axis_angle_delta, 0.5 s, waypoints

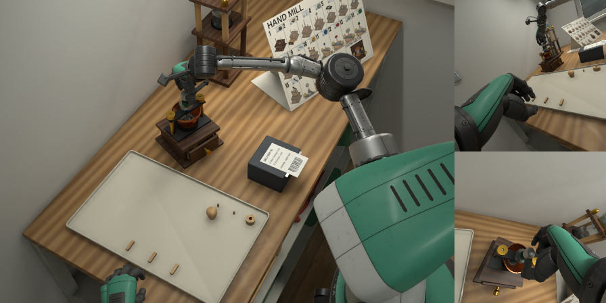R 617 -432 1050, 1 -1 -100, 69 -72 1, 19, tips 17 23 107, 17 71 108, 6 43 74, -10 40 65, -21 39 60. L 564 85 968, 1 -55 -83, -41 76 -51, 16, tips 15 -32 124, 21 -62 125, 4 -62 125, -13 -63 122, -28 -65 109. Base. Camera 256 473 2004, 16 -61 -78, -97 -25 -1

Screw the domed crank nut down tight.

right position: 0.2 0.0 -0.1; rotation: 0.00 0.02 1.00 61.5; gripper: 1.9; thumb: 0.0 0.0 0.0; index: 0.0 0.0 0.0; middle: 0.0 0.0 0.0; ring: 0.0 0.0 0.0; little: -0.1 0.0 -0.1
left position: 0.0 -0.1 0.0; rotation: 0.82 -0.13 0.56 0.5; gripper: 1.6; thumb: 0.0 0.0 0.0; index: 0.0 0.0 0.0; middle: 0.0 -0.1 0.0; ring: 0.0 -0.1 0.0; little: 0.0 0.1 0.0
base: 0.0 0.0 0.0
